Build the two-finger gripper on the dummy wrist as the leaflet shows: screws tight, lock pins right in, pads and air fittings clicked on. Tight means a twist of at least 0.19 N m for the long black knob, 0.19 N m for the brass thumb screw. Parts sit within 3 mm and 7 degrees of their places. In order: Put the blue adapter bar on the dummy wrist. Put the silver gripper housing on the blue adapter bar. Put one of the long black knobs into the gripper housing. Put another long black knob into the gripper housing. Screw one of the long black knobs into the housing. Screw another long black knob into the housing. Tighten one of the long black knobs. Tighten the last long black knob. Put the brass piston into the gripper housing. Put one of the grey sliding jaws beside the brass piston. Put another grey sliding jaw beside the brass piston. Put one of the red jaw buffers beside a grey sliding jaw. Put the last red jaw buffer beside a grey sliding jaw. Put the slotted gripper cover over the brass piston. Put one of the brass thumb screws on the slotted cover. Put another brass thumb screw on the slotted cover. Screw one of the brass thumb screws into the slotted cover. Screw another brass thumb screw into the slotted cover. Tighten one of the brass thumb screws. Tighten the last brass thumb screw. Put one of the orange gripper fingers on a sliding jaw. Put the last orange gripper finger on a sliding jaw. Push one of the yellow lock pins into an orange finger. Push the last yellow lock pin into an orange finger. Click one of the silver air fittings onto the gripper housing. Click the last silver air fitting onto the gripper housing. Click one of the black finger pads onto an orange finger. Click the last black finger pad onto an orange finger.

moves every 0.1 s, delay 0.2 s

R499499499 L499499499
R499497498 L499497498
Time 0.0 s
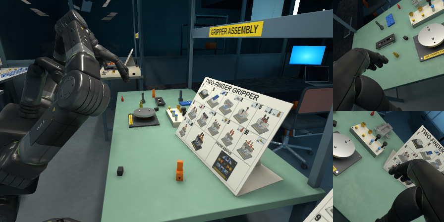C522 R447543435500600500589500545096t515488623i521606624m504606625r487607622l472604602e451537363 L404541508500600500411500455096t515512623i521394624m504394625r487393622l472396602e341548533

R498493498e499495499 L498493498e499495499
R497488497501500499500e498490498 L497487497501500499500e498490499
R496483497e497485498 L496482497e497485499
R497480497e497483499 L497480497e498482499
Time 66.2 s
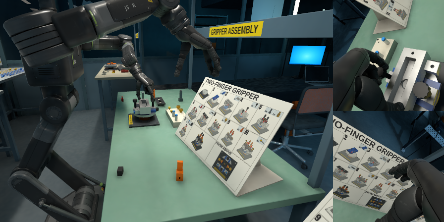C522 R524530400500600500598500521096t515488623i521606624m504606625r487607622l472604602e437504355 L471581501500600500412500548044t515493625i517410625m507457574r490459566l479461559e428512588

L508500516i496504500
L511500511i497497500
L513500505i498494500e503495497
L513500500i498492500
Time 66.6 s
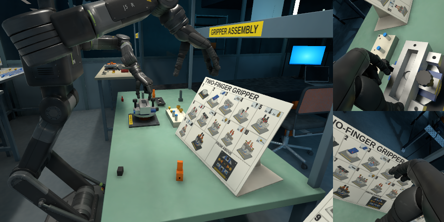C522 R524529401500600500598500521096t515488623i521606624m504606625r487607622l472604602e438504355 L471581506500600500412500548038t515493625i516423625m507457574r490459566l479461559e426512591

L512499495i499489500
L509499491i500487500
L505499487i501488500
L500499486i502491500
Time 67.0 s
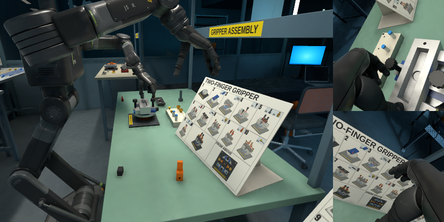C522 R524530401500600500598500521096t515488623i521606624m504606625r487607622l472604602e438505355 L476581507500600500412500547038t515493625i513422625m507457574r490459566l479461559e427510590

L496499487
L492499491i502499500
L490499495i501504500
L489499498i500505500
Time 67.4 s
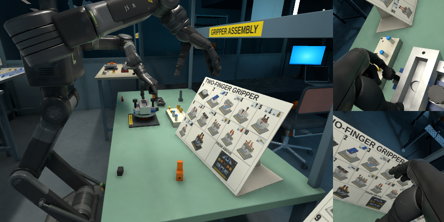C522 R524530400500600500598500521096t515488623i521606624m504606625r487607622l472604602e437505355 L477582502500600500412500547045t515493625i514408625m507457574r490459566l479461559e430511586

L488499501i500506500
L488499505i500508501
L490499509i500508501
L493500513i499510501
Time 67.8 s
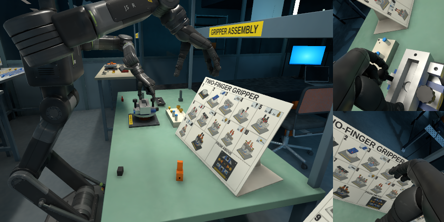C522 R524530400500600500598500521096t515488623i521606624m504606625r487607622l472604602e437505355 L473581500500600500412500547045t515493625i516408625m507457574r490459566l479461559e430512587

L497500516i498510500
L503500517i498509500e493495508
L508500516e496494504
L512500510i497498500
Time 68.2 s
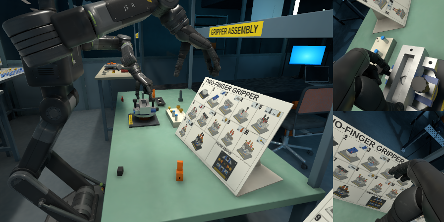C522 R524530400500600500598500521096t515488623i521606624m504606625r487607622l472604602e437505355 L470581503500600499413500548042t515493625i518415626m507457574r490459566l479461559e427512589

L513500505i497494500
L513500500i497491500
L512500496i498488500
L510500491i499485499
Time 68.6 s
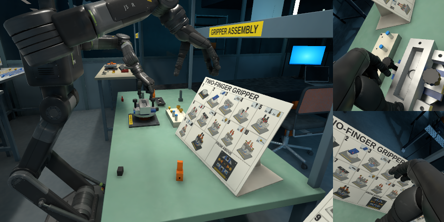C522 R524529401500600500598500521096t515488623i521606624m504606625r487607622l472604602e438505355 L473581507500600500412500547036t515493625i515425625m507457574r490459566l479461559e426510591

L505499487i500486499
L500499486i501491499
L495499488i502496500
L492499491i502499500
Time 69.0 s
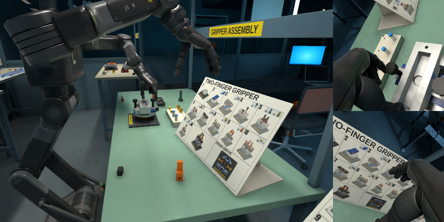C522 R524530401500600500598500521096t515488623i521606624m504606625r487607622l472604602e437505355 L477582505500600500412500547043t515493625i512412625m507457574r490459566l479461559e429511588

L491499495i502504501
L489499498i501506501
L489499502
L488499505i500507501
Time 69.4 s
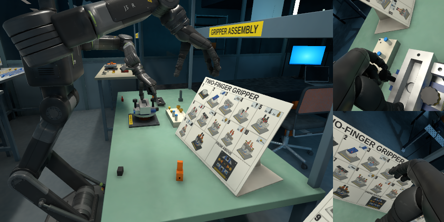C522 R524530400500600500598500521096t515488623i521606624m504606625r487607622l472604602e437505355 L475582501500600500412500547045t515493625i515408625m507457574r490459566l479461559e431512586

L490500509i500508500
L493500513i499510500e493496508
L497500515i498511500
L503500517i498509500
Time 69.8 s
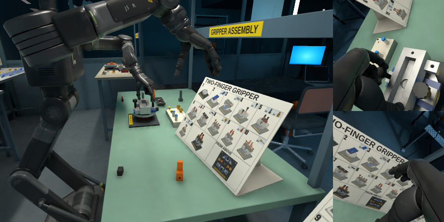C522 R524530400500600500598500521096t515488623i521606624m504606625r487607622l472604602e437505355 L471582501500600500412500548045t515493625i517408625m507457574r490459566l479461559e429512587

L508500516i497505500
L512500512i497499500
L513500506i496494500
L514500501i497491500
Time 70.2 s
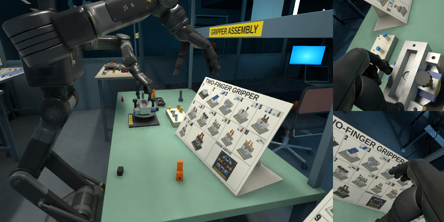C522 R524529401500600500598500521096t515488623i521606624m504606625r487607622l472604602e438505355 L471582506500600500412500548038t515493625i517423625m507457574r490459566l479461559e426511591

L512500495i497488500
L510500491i499486500
L505499487i500486500
L500499486i501490499
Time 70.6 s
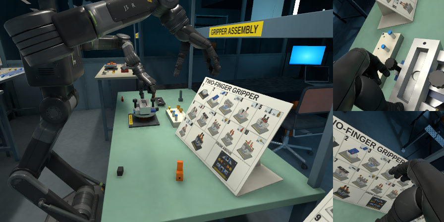C522 R524529401500600500598500521096t515488623i521606624m504606625r487607622l472604602e438505355 L476582507500600500412500547038t515493625i513423625m507457574r490459566l479461559e427511590

L497499489
Li502499500
Li501504501
Li501505501
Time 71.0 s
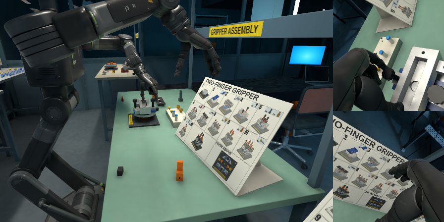C522 R524530400500600500598500521096t515488623i521606624m504606625r487607622l472604602e437505355 L477582502500600500412500547045t515493625i514408625m507457574r490459566l479461559e430511586

Li501505501
L499499501i501505500
Li500505500
L496499499i500506500
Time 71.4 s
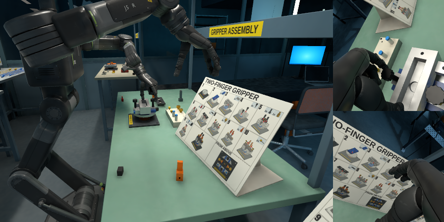C522 R524530401500600500598500521096t515488623i521606624m504606625r487607622l472604602e438505355 L477582502500600500412500547044t515493625i515410625m507457574r490459566l479461559e430511586

L493499496
L489499495i500506500
L486499497i501507500
L486500501i501509500
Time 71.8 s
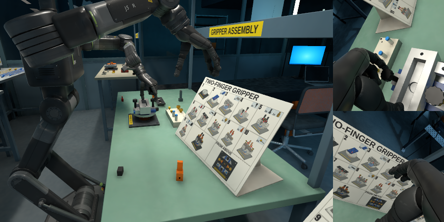C522 R524530401500600500598500521096t515488623i521606624m504606625r487607622l472604602e437505355 L476582501500600500412500547044t515493625i515410625m507457574r490459566l479461559e431512586

L487500505e496498505
L490500510i500511501
L493499513
L499500515i498507500
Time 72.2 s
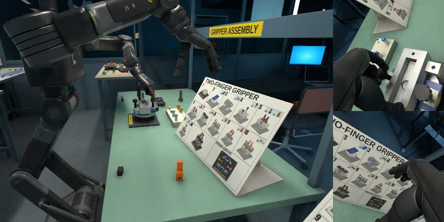C522 R524530400500600500598500521096t515488623i521606624m504606625r487607622l472604602e437505355 L472582500500600500412500548044t515493625i516411625m507457574r490459566l479461559e430512587

L504499515i497502500
L508499512i497497500
L510500509i498493500
L512500505i498491500
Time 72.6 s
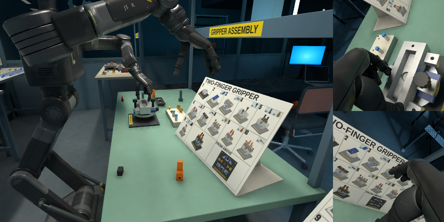C522 R524529401500600500598500521096t515488623i521606624m504606625r487607622l472604602e438505355 L470582505500600500412500548037t515493625i516424626m507457574r490459566l479461559e427511590

L513500501i499488499
L512500496i499486499
L510500490i500484499
L505499487i501487499
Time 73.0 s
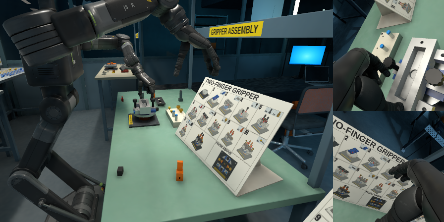C522 R524529401500600500598500521096t515488623i521606624m504606625r487607622l472604602e437505355 L474582508500600500412500547037t515493625i514425625m507457574r490459566l479461559e426511590

L500498486i502492500
L496498489i502499501
L492499491i501504501
L490499495i501506501
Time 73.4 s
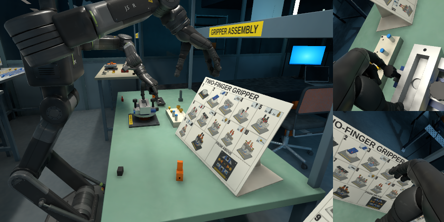C522 R525530400500600500598500521096t515488623i521606624m504606625r487607622l472604602e437505355 L477582503500600500412500547045t515493625i514408624m507457574r490459566l479461559e430511587

L488499498i500505500e501498499
L488500501i500506500
L488500505i500507500
L490500509i500509501
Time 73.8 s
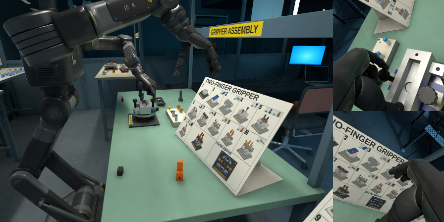C522 R524530401500600500598500521096t515488623i521606624m504606625r487607622l472604602e437505355 L474582500500600500412500547045t515493625i515409625m507457574r490459566l479461559e431512586

L493500513i499510501
L497500513i498510500
L500499510
L502499506
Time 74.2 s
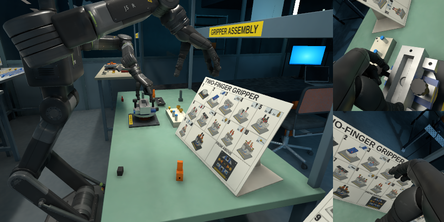C522 R524530400500600500598500521096t515488623i521606624m504606625r487607622l472604602e437505355 L471582502500600499412500548043t515493625i517413626m507457574r490459566l479461559e429512588

Li497498500
Li497495500
Li497493500
Li498491500
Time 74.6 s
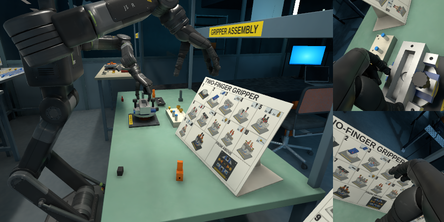C522 R524529401500600500598500521096t515488623i521606624m504606625r487607622l472604602e438505355 L470582504500600500412500548038t515493625i515422625m507457574r490459566l479461559e428512589

Li498490500
Li499489500
Li499488499
Li499487499
Li499487498
L503499502i499486498
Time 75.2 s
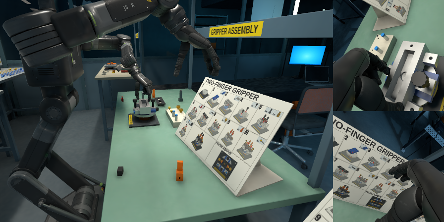C522 R524529401500600500598500521096t515488623i521606624m504606625r487607622l472604602e438505355 L470582504500600500412500548039t515493625i515419626m507457574r490459566l479461559e428512589

L501499502i499485498
L498498502i498484499
L497493501500502500500i498485499
L497487499500506500500
L497486498500515499500i499491498
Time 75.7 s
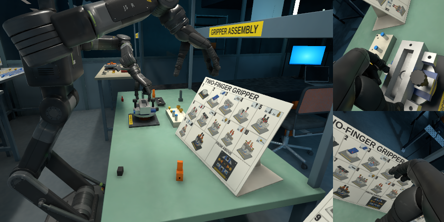C522 R524529401500600500598500521096t515488623i521606624m504606625r487607622l472604602e438505355 L469582504500600500412500548042t515493625i515414625m507457574r490459566l479461559e427512590

L496490498500523500500
L495494498500529500500i501504500e498476500
L494494498500531500500i502509502e500472497
L493494497500532500500i502510502e502475495
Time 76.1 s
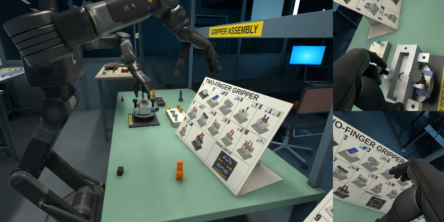C522 R524530400500600500598500521096t515488623i521606624m504606625r487607622l472604602e437505355 L467579503500600501422499563048t515493625i513403624m507457574r490459566l479461559e426507591

L493495497499533500500e502485496
L494495496499533500500i500503500e504500496
L493497497499533500500e504513498
L492497496500533500500
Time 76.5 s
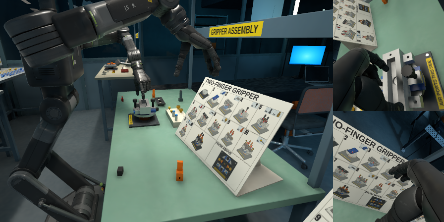C522 R524529401500600500598500521096t515488623i521606624m504606625r487607622l472604602e438505355 L465577502500600501455499589043t515493625i515413626m507457574r490459566l479461559e426498589

L492497497500533500500
L493497496500531500500
L493499496499529500500
L493503496499522500500
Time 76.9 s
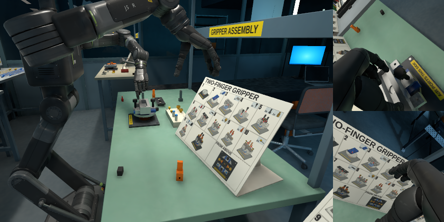C522 R524530401500600500598500521096t515488623i521606624m504606625r487607622l472604602e437505355 L463576500500600501498499600042t515493625i515414626m507457574r490459566l479461559e428504588

L493508497500515500500
L495506499
L496503500500503500500
hold
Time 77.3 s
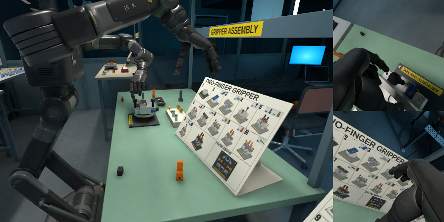C522 R524530400500600500598500521096t515488623i521606624m504606625r487607622l472604602e437505355 L461577498500600500529500596042t515493625i515414626m507457574r490459566l479461559e432510585

hold
hold
L500502501
L500504502e501498499
L500506502e501499499
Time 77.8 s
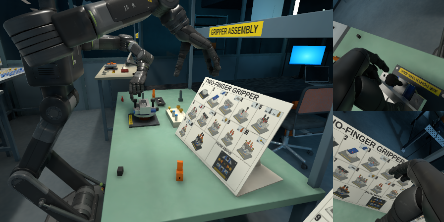C522 R524530401500600500598500521096t515488623i521606624m504606625r487607622l472604602e437505355 L460578498500600500531500595042t515493625i515414626m507457574r490459566l479461559e432511584

L500505503e500501500
L500503505
L501501508
L497499509
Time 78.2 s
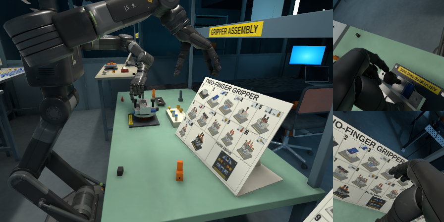C522 R524530401500600500598500521096t515488623i521606624m504606625r487607622l472604602e437505355 L460580498500600500531500595042t515493625i515414626m507457574r490459566l479461559e432511584

L493499510
L492499512
L495500513i501506500
L499500514i501508501
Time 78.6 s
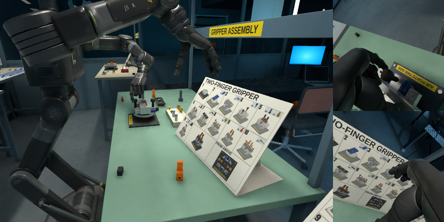C522 R524530400500600500598500521096t515488623i521606624m504606625r487607622l472604602e437505355 L460581501500600500531500595045t515493625i514409625m507457574r490459566l479461559e430512587

L504500513i500510501
L508499510500499499500i499511501
L512499507i498512500
L515500503i498510500
